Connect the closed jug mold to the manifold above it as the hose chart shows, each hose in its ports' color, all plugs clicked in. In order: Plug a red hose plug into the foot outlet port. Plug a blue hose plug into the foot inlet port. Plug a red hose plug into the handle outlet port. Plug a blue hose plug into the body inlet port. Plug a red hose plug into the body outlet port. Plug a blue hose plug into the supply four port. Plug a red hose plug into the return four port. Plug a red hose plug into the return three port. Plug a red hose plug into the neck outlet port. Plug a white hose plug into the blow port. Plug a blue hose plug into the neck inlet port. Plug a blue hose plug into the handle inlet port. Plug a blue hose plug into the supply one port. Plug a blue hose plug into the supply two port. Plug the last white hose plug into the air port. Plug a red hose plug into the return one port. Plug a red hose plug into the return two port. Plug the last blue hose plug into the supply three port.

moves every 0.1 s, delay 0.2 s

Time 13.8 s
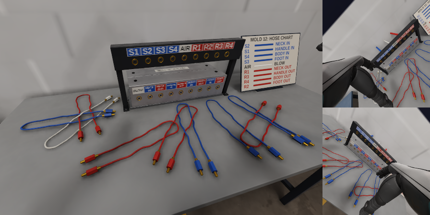C537 R582514305500600500478500598096t515488623i521606624m504606625e622502230 L493483314500600500522500402096t515512623i521394624m504394625e457482254 E487536

hold
Lm500502500
Li498500500m500519499
Li496500500m500544485
Li495500500m501555462
Lm502541456
Li498500500m502518469
Lm501504487
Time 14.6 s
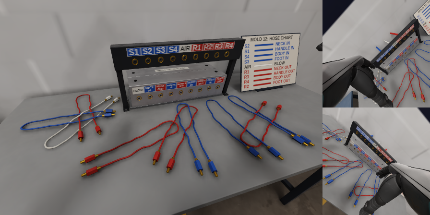C537 R582514305500600500478500598096t515488623i521606624m504606625e622502230 L493483314500600500522500402073t515512623i516395624m505452591e457482254 E487536

Lm500501494
Lm500500495
Rm500498500
Ri498500500m500481499
Ri496500500m500456485
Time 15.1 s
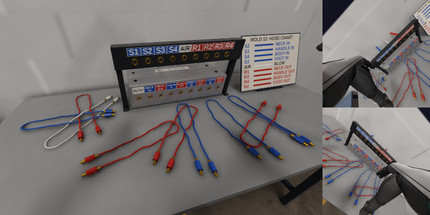C537 R582514305500600500478500598096t515488623i521606624m504606625e622502230 L493483314500600500522500402072t515512623i516394624m506456574e457482254 E487536

Ri495500500m501445462
Rm502459456
Ri498500500m502482469
Rm501496487
Rm500499494
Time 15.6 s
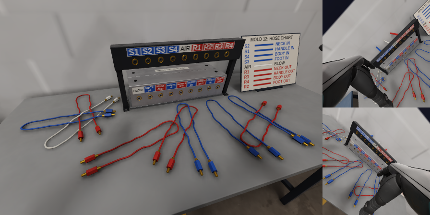C537 R582514305500600500478500598071t515488623i516604624m506544582e622503230 L493483314500600500522500402072t515512623i516394624m506456574e457482254 E487536

Rm500500495
R500498500 L500498499
R500494499e503497502 L500494499e502497501
R500489498e505493503 L501488498e503493501
R501484498e505487502 L501483498501500500500e505488499
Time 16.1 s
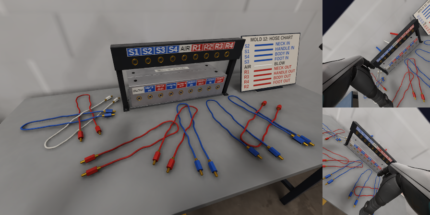C537 R582514306500600500478500598072t515488623i516605624m506544574e622503231 L493482314500600500522500402072t515512623i516394624m506456574e457482254 E487536

R501480498e503482501 L501479498e512486496
R500475499501500500500e501478500 L500475499e526485489
R500474500e500476499 L501474500e536485483
R500476500e500475499 L501475499e526482485
R500477500e501475499 L501474496501500501500e509478490
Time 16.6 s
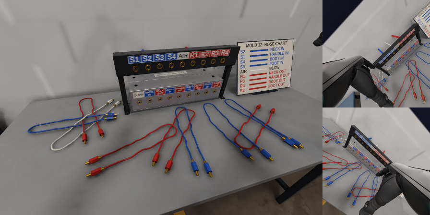C537 R581513310500600500478500598072t515488623i516605624m506544574e622504237 L492481319500600501521501402072t515512623i516394624m506456574e466487255 E487536

R499477500e501476498 L501472494e502476491
R500476500e500475498 L503468490501500501500e502475488
R501477500e500475498 L504467488502499501500e503474488
R500478500e500475498 L504468488502499501500e503474488
R500478500e500475498 L504469489501500501500e502475489
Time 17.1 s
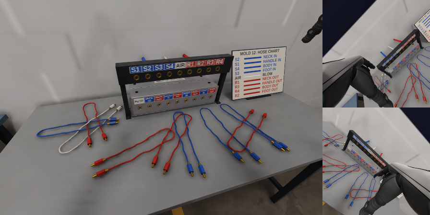C537 R580513315500600500478500598072t515488623i516605624m506544574e621502241 L492479319499600505521505402072t515512623i516394624m506456574e468485254 E487536

R500478501e500475498 L503470489501500501500e502475489
R500476501e499475499 L503468488501500501500e502474488
R500477501e500475499 L503469489501500501500e502475489
R500478500e500475499 L503469490501500500500e502475489
R499478500e500475499 L503470490501499500500e502475490
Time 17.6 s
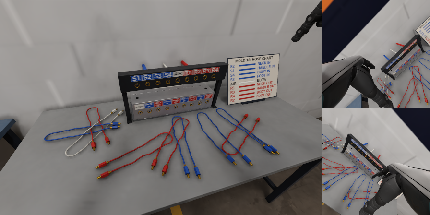C537 R579513321500600500478500598072t515488623i516605624m506544574e620502246 L492475318498600509521509403072t515512623i516394624m506456574e468485253 E487536

R499477501e499475499 L503469490501499501500e502475490
R500478501e499475500 L503470491e502476491
R500478501e500476500 L503471491500500501500e502476491
R500479501500500500500e500477500 L503473492500500501500e502476493
R500483501e502479500 L502478494e494476498
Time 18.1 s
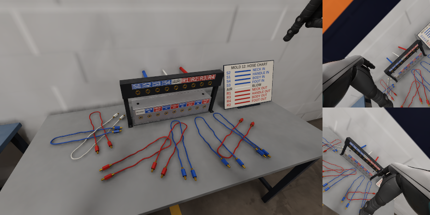C537 R578514325500600500478500598072t515488623i516605624m506544574e619500249 L492472317498599512521512403072t515512623i516394624m506456574e469483252 E487536

R500488501e502485501 L501484497500500500500e491482501
R500494501499500500500e501493502 L500491499e495490500
R500498501 Le499498499
hold
hold
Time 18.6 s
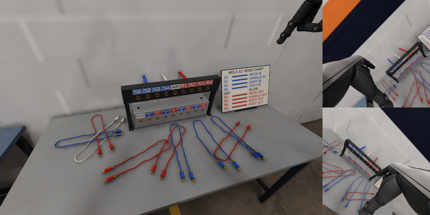C537 R577516327500600499478501598072t515488623i516605624m506544574e620501251 L493472317497599512521513403072t515512623i516394624m506456574e466482253 E487536

hold
L500500500
L500503505499500499500
R500500500 L498509515498502497500e491503511
L496517526497504494500e480506521
L493524536496504491500e475511528
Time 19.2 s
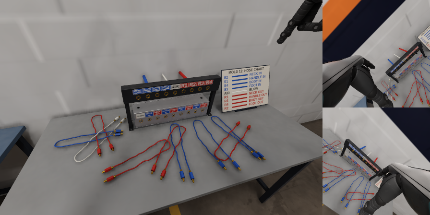C537 R577516327500600499478501598072t515488623i516605624m506544574e619501251 L492474319499599511520511403072t515512623i516394624m506456574e465483255 E487536

L493532542495505489500e472516532
L493538544495505487500e468522535
L492544544494505485500e466529536
L491548543494504483500
L491549538495503483500
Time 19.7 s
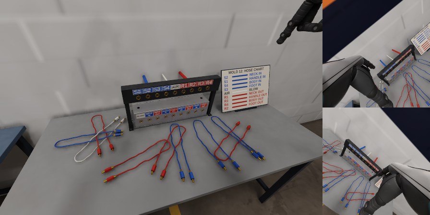C537 R577516327500600499478501598072t515488623i516605624m506544574e619501251 L490492340521598500512498401072t515512623i516394624m506456574e450493272 E487536

L491547532495502484500
L492542525495501486500
L494536518496500488500
L496527512497500491500
L497516507499500494500
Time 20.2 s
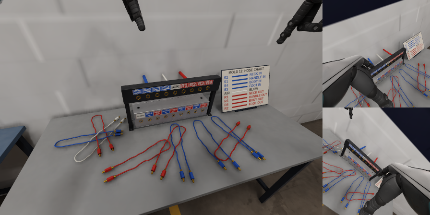C537 R577516327500600499478501598072t515488623i516605624m506544574e620501251 L487514355544589491507486401072t515512623i516394624m506456574e435512286 E487536

L498507503
hold
hold
hold
hold
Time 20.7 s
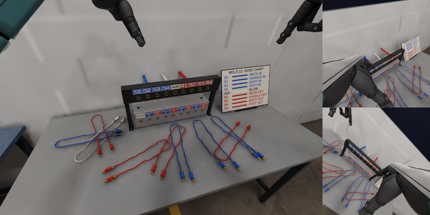C537 R577516327500600499478501598072t515488623i516605624m506544574e619501251 L486520358551586490506484401072t515512623i516394624m506456574e432517287 E487536

L500503501499500499500
L498509503499500497500
L496516507498499495500
L493523510498499492500e492527508
Re500500499 L490528511498498490500e488538508
L485534513498496488500e485545506
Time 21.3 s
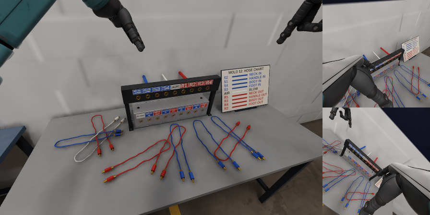C537 R577516327500600499478501598072t515488623i516605624m506544574e619501251 L485527361558580488506481402072t515512623i516394624m506456574e429523289 E487536

L479537514498493486500e483550503
L473540514498491486500e483553499
L467542514498490486500e484553495
L463544512499488487500e485555490
L459544509499486488500e486554486
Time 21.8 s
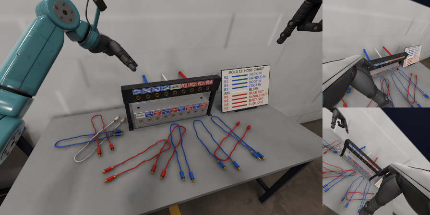C537 R577516327500600499478501598072t515488623i516605624m506544574e619500251 L474545368576565494513475404072t515512623i516394624m506456574e421550290 E487536

L457542505499485490500e488549483
L458540502498486492500e490542482
L462535500498487494500e492534482
L469528499499490495500e494527485
L477519498500493497500e496518488
